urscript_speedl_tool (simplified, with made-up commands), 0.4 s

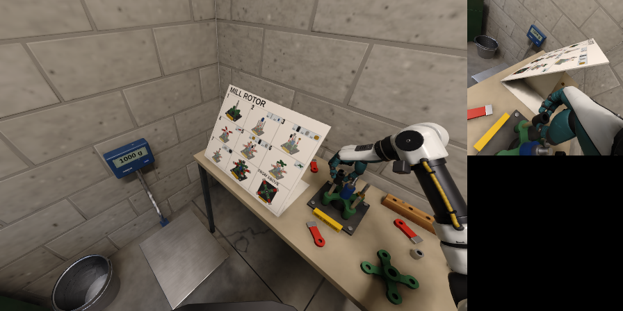R 348 451 399, -1 100 2, -78 -2 63, 16, tips 15 31 124, 24 63 126, 6 61 125, -10 42 57, -22 41 53. Base. Camera 622, 0 67 74, 100 0 0

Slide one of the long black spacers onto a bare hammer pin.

speedl(in_tool([0.002, -0.002, 0.059, 0.00, 0.00, 0.00]), a=5)
rq_move(251)
set_thumb([0.000, 0.000, 0.000])
set_index([0.000, 0.000, 0.000])
set_middle([0.000, 0.000, 0.000])
set_ring([0.000, 0.000, 0.000])
set_little([0.000, 0.000, 0.000])
set_base([0.000, 0.000, 0.000])
